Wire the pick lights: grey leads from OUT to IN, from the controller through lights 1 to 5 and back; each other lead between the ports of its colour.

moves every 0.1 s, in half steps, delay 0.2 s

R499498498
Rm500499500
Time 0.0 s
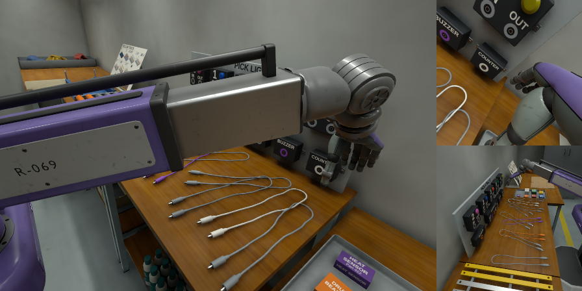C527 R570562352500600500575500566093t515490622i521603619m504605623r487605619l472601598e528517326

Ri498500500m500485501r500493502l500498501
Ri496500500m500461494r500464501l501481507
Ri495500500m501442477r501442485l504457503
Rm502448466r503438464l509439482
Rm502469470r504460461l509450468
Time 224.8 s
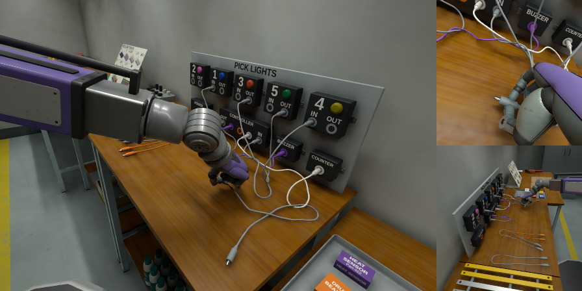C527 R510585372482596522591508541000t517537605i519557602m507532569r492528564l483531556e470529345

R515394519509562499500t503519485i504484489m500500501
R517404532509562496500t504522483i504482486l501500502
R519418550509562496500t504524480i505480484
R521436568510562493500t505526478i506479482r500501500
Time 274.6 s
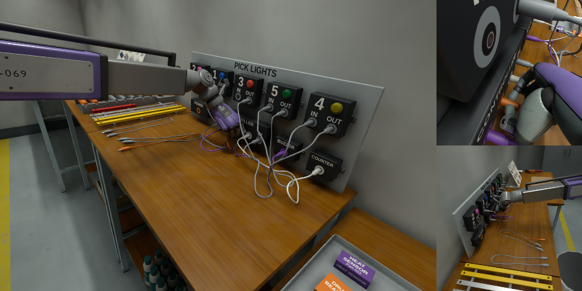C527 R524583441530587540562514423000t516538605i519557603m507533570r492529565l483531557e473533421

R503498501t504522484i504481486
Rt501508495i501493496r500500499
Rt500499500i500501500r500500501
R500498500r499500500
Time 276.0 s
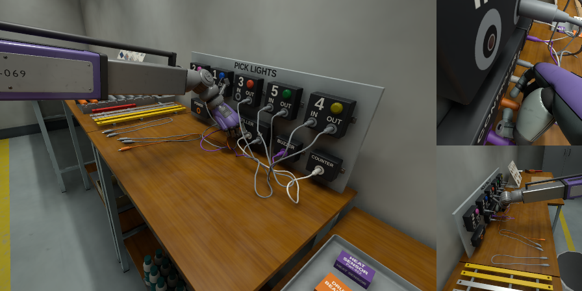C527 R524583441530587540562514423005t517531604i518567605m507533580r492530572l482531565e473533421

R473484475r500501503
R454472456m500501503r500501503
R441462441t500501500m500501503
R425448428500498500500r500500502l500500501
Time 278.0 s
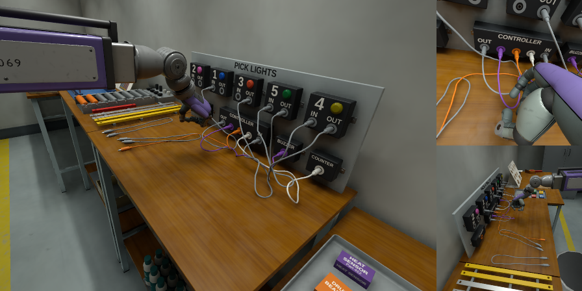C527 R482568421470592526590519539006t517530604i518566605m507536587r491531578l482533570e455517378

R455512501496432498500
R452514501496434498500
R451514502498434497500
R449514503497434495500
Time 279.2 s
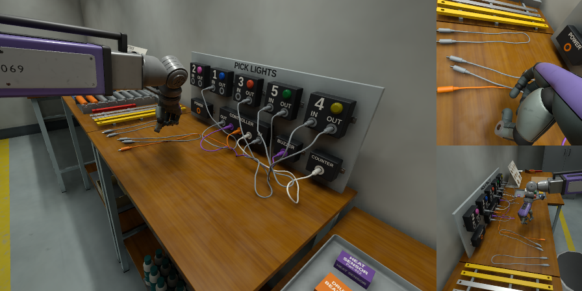C527 R453577422479596479486518597006t517530604i518566605m507536587r491531578l482533570e452523388

R438518501503444498500
R445516501502452499500
R452512504502462499500
R459510504500478500500
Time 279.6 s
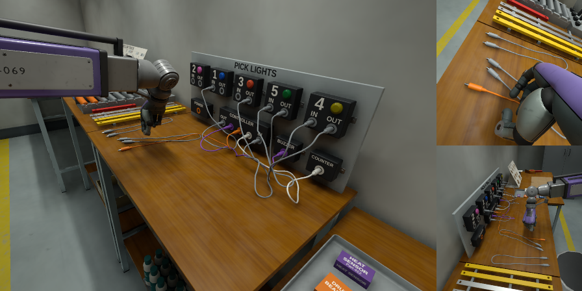C527 R441581422491596475450517585006t517530604i518566605m507536587r491531578l482533570e446526394

R463510503500490500500
R477506501
hold
hold
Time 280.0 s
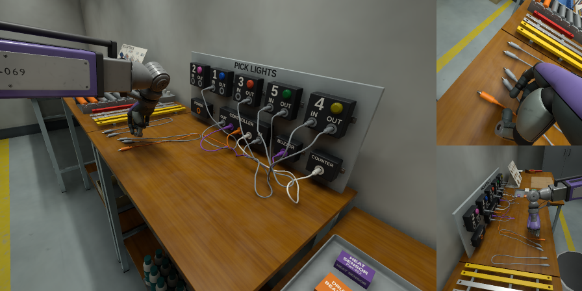C527 R433584423495596474438518577006t517530604i518566605m507536587r491531578l482533570e441527397

hold
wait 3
R503500498
hold
hold
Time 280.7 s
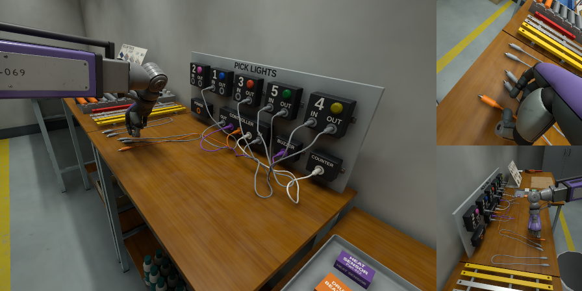C527 R432584423495596474438517577006t517530604i518566605m507536587r491531578l482533570e441527397

R499498498
hold
R494504494t500502500
R485518488500502500500t501504499i501495498m500500499r500500498l501500500
R474532483500504500500t500501500i500498500m499500500r500500499l500500501
R470540481t500502499i500497499
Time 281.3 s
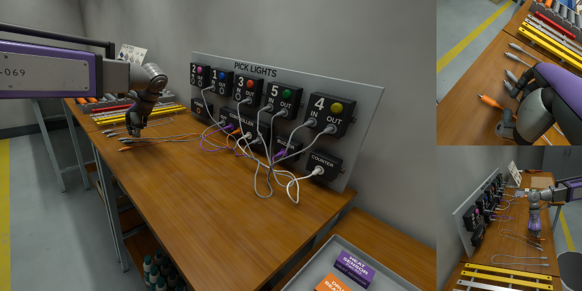C527 R432585423495596474438517577005t517531604i518566605m507536587r491531578l482533570e440529396

R477542484500504500500t501507497i501493496m500499497r500499497l501499498
R486538490t500500501i500499500m500501500r499500500l500500501
R494532494t500499501i500502501m500501501r500500501
R499526498m500501502r500500501
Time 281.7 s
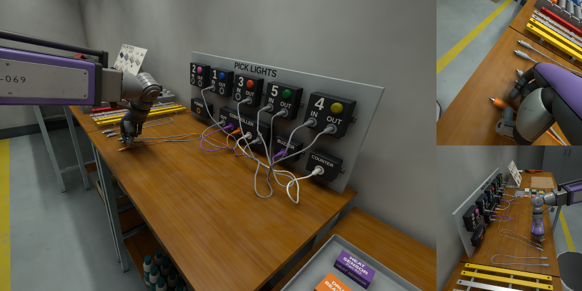C527 R427592420494596474441518578000t518536602i519560603m506535585r492531577l482532569e436535393

R501520497
hold
Rt500501500i499500502
Rt500505500i500498502
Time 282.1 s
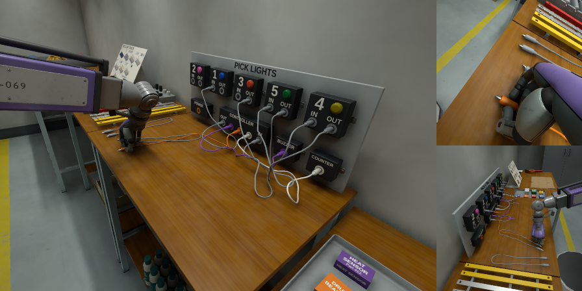C527 R426597420494596474441517579001t518533604i519561602m506537587r491531578l481532571e435538393

Ri500498502
Rt500501500i499502503
Rt501510494i501493497m500499498r500500497l501500498
Rt502520487i503484490m500498496r500499496l502499496
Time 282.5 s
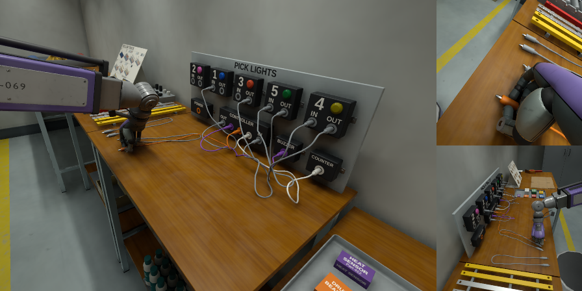C527 R426597420494596474441517579000t518535604i519559602m506537587r491531578l481532571e435538393

Rt504526481i505479484m500498496r500499496
Rt504524483m500498496r500499496l502499496
Rt504526482i505479484m500498496r500499496l502500496
Rm500498496r500499496l501500496
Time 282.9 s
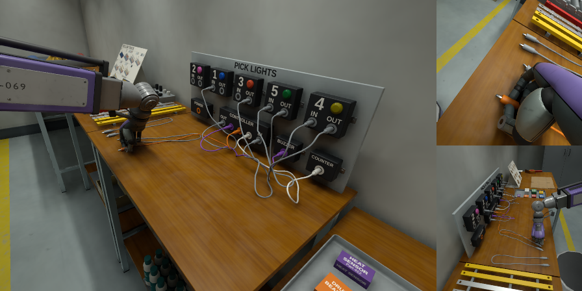C527 R426597420494596474441517579000t518537603i520557601m506535583r492530575l483531567e435538393

Rm500499496r500499496l501499496
Rt504525481m500499496r500499496l500499496
Rm500499496r500499496l501500496
Rm500499496r500499496
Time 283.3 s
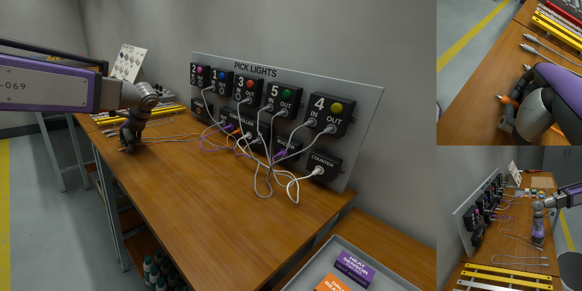C527 R426597420494596474441517579000t518538603i519557602m506533579r492529571l483531562e435538393

Ri505479483m500499496r500499496
Rm500500496r500500496l500500498
R502494499
R503476501
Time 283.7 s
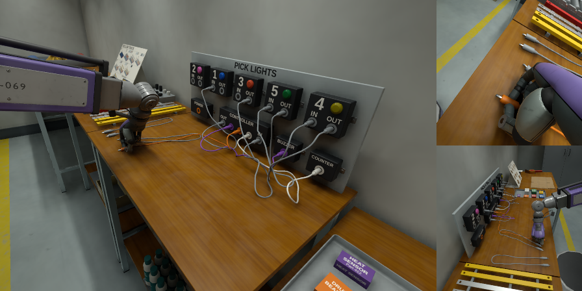C527 R427597420494596474441517579000t518538603i519557602m507532574r492528567l484531558e435538393

R506458506501508502500t504525480m500500497r500500497
R510448515501524502500t503522483i504481486
R516450528501542504500t503518487i503485490m500500497r500500496l500501498
R521454541502556506500t503514491i502488494
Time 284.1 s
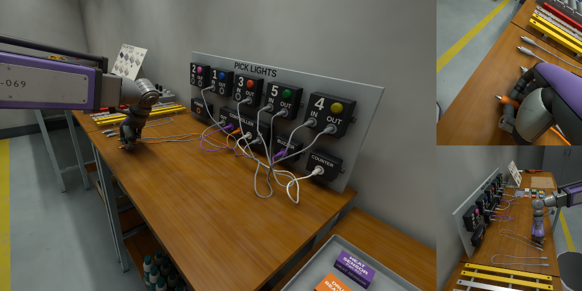C527 R427592420492596474443517580000t517538604i519557602m507532571r492528565l483531556e436533393

R526462550502562506500t503515490i502487493r500500498l500501500
R526472553503564505500t503518488i503485490l501500501
R526480553504566507500t503520485i503482486m500500501r500501500l501500502
R526484550506568506500t504522483i504480484
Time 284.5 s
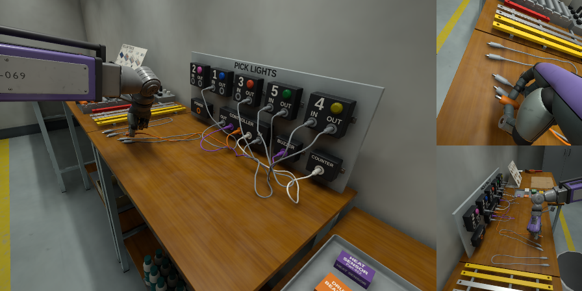C527 R431584429481596479475516596000t517537604i520558603m507532569r492528563l483531555e437528393

R525486548506568506500t505524480i505479482
R523490545505566504500t505525480i505478482
R523490545507566503500
R524492542507566503500
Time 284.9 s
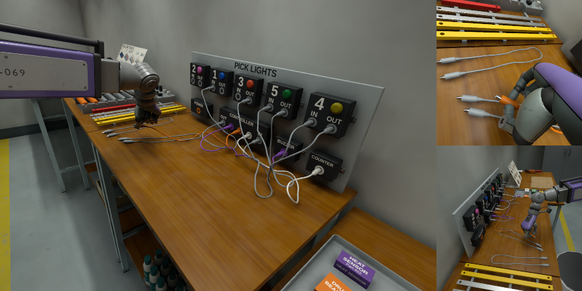C527 R435581440470595493518513597000t518537604i519557602m507532570r492529564l483531556e434527395

R522492543508568502500
R521492541508568502500
R521492541507568500500
R522494540507566500500
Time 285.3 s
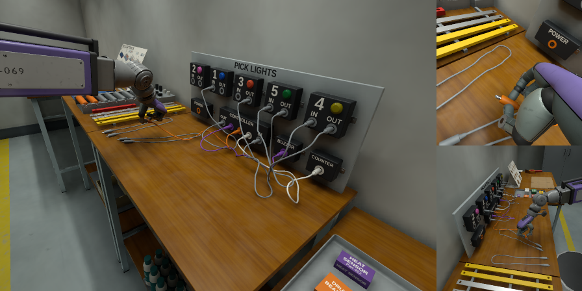C527 R440580449469594511558510581000t518537604i519557602m507532570r492529564l483531556e428527398

R524494542509568499500
R524496542508568497500
R525496541508568497500
R527496540507566496500
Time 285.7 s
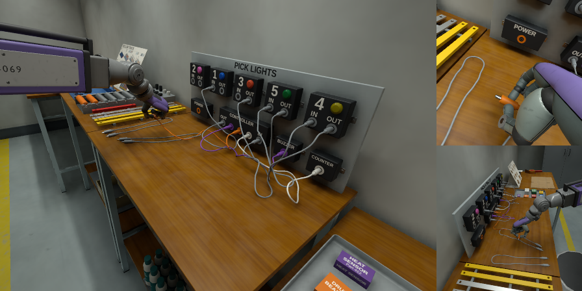C527 R444578458476593528587508548000t518537604i519557602m507532570r492529564l483531556e422527406

R530498540507568496500
R531500542507568496500
R534502543507568496500
R538504542506568494500
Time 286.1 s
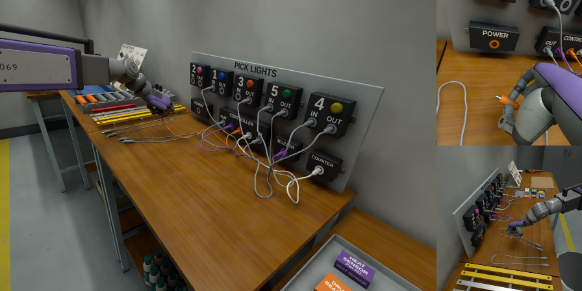C527 R450578467493592539600505506000t518537604i519557602m507532570r492529564l483531556e417528421

R544506543506568494500
R548508542506566494500
R552510542503564493500
R554512541503560493500
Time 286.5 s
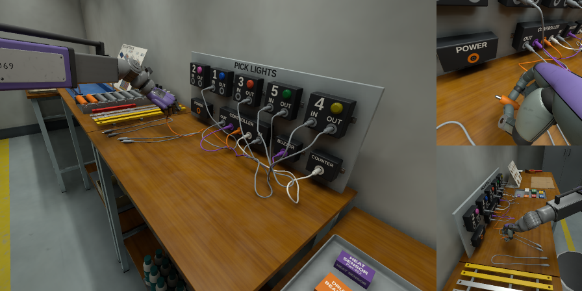C527 R458579475514590541593503462000t518537604i519557602m507532570r492529564l483531556e417531441

R551512536503552493500
R546510532502544496500
R539508529501530497500
R534506525499516498500t504522483i505482486
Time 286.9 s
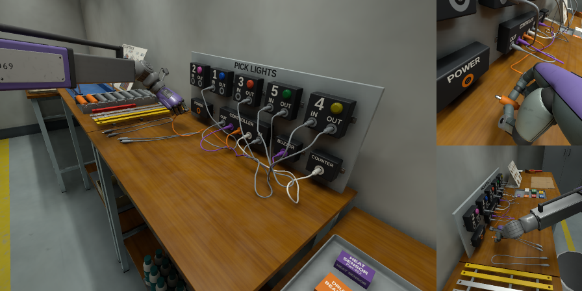C527 R469582483532588534572501430000t518537604i519557602m507532570r492529564l483531556e424535461

R524502518t503518487i503485489m500500499r499499497l500500499
R513498508t502514491i502489493
Rt502512492i502490494r500500498
R501498497l500500501
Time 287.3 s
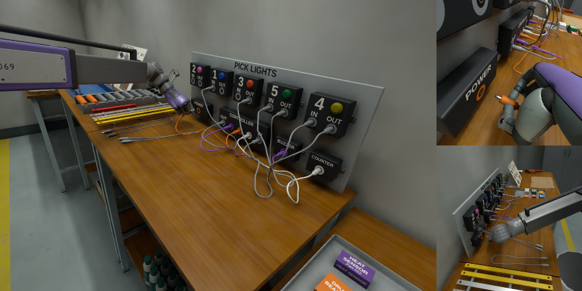C527 R475583488536588530564500423000t518537604i519557602m507532569r492528563l483531555e429537468

hold
hold
hold
R501498497502500499500t503512492i499489492m500500501r499500500l501500502
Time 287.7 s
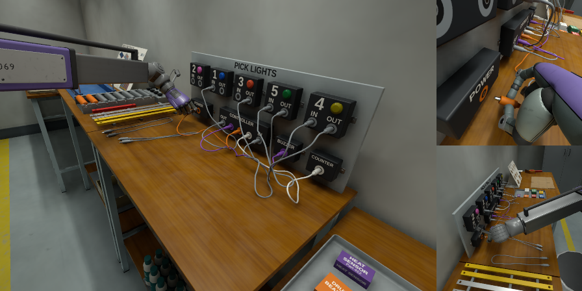C527 R475583488536588530564500423000t517537604i523558603m507532569r493529562l483531555e429537468

R509506499503504498500
R517512500503508498500
R521510505
R517502508i502489494
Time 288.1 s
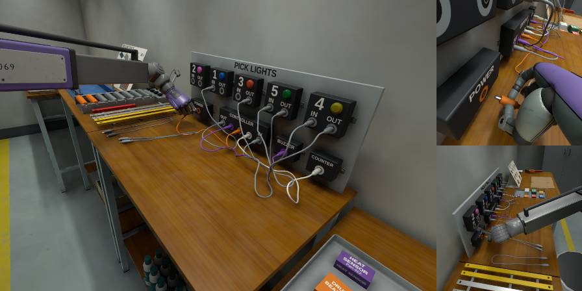C527 R476584488537588530563500422000t518537604i519558603m507532569r492528563l483531556e430538469

R513498508
R511496505
R508496504t502512493i500488492
R502494503
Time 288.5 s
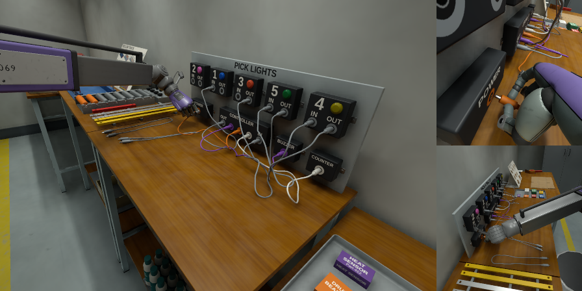C527 R479585490538587530561500421000t518537604i522558603m507532570r492528563l483531556e433539471

R501490504
R499488506t504515491i502486490
Rt505518489i503484489
Rt505520486i504482486
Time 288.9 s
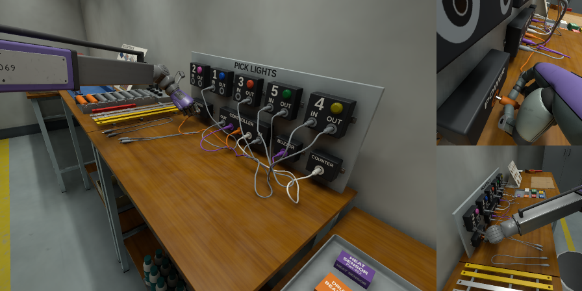C527 R480584491538587530561500421000t517537604i520558603m507532570r492528563l483531556e433538472

R502496499t506523484i505481485
Rt506525481i506480482
Rt506526480i506479482
R502494499
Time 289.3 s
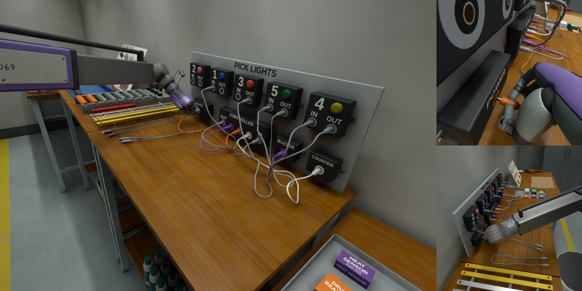C527 R479584491538587530561500421000t517537604i519557602m507532570r492528563l483531556e433538472

R501492502t506526479i505480483
R505490504
R509492506
R513496508
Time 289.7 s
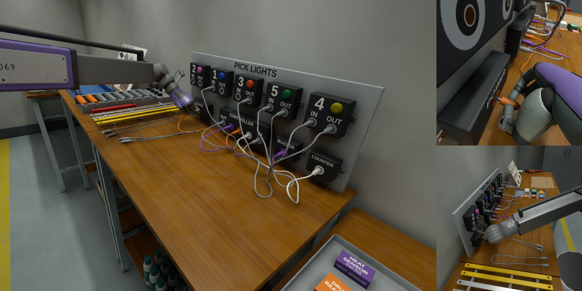C527 R479584491538587530561500421000t518537604i519557602m507532570r492528563l483531556e433537473

R516498509502500499500
R518500509
R517500508
R514500507t505526479
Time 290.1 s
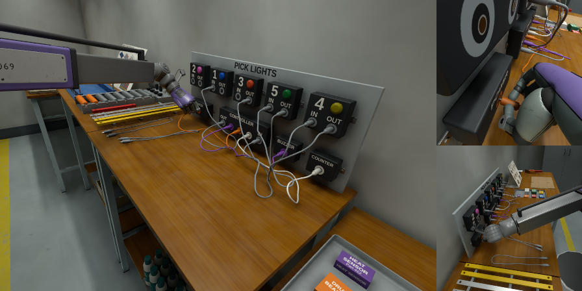C527 R481583493539587530561500421000t517537604i519557602m507532570r492528563l483531556e434537474

hold
hold
hold
R506500501
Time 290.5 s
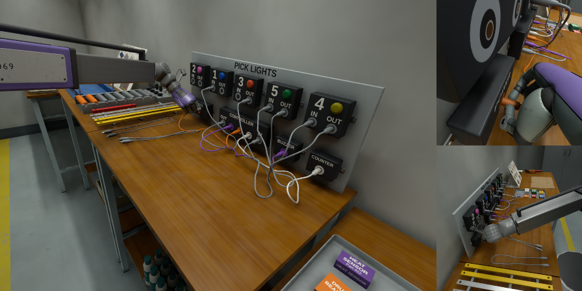C527 R481583493539587530561500421000t515538604i519557602m507532570r492528563l483531556e434537474

R499498498
R498496497
R497496495
hold
hold
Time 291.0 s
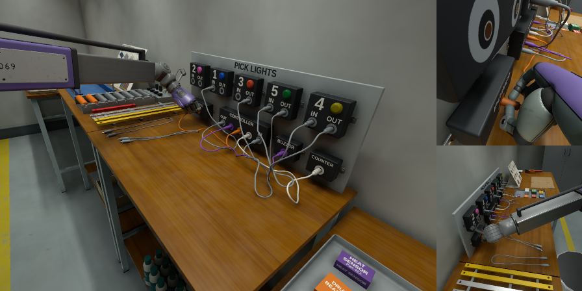C527 R481583493539587530561500421000t516538605i519557602m507532570r492528563l483531556e434537473

hold
R502496499t504522482i504482486m500500499r500500498l501500499
R504496499t503516490i503487492l500500499
Rt501506497i501495498r500500499
Rt501500500i500501500m500500501r500500501l500500501
Rt501499500m500500501
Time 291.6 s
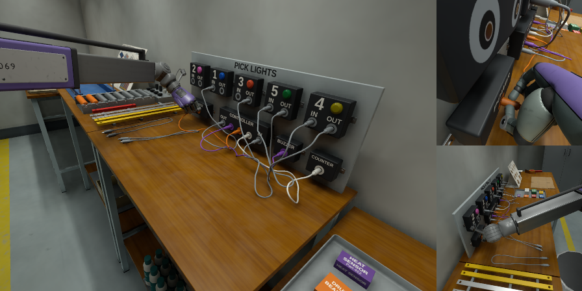C527 R481583493539587530561500421000t515537605i519557603m507532569r492528562l482531555e434537474

Ri500501500
Rt501499499
Rt501496501i500502501
Rt500493499i499507501m500500504r500500503l500500502
Rt501493500i499508502m500501510r499501506l500500508
Rt501496499i499505502m500501511l500501510
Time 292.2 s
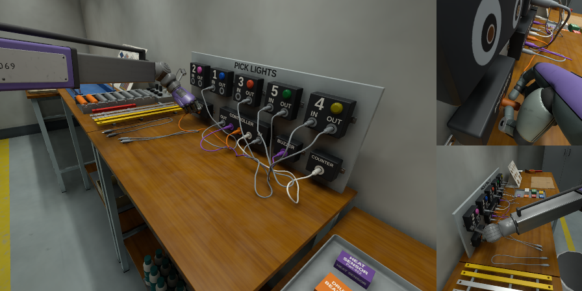C527 R481583493539587530561500421000t516534605i519560603m507532570r492528564l482531556e434537474

Rt501500499i499501501m500502510r499502509l500500506
Rm500503508l501500506
R497496495r500502506l500501505
R487490487r500501503l500501506
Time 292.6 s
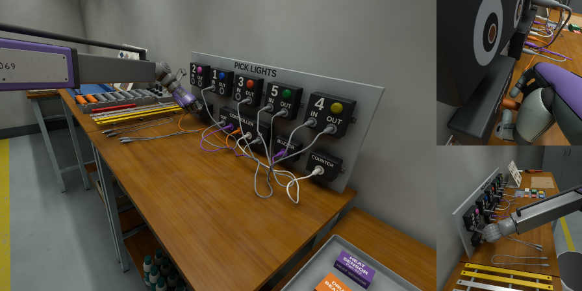C527 R481583493539587530561500421006t517529604i518566605m507533582r491530573l482531564e434537474

R474480476501498502500m499501502r500501502l500501502
R463474470499484503500l500501502
R457470464498466504500
R450470459498450504500
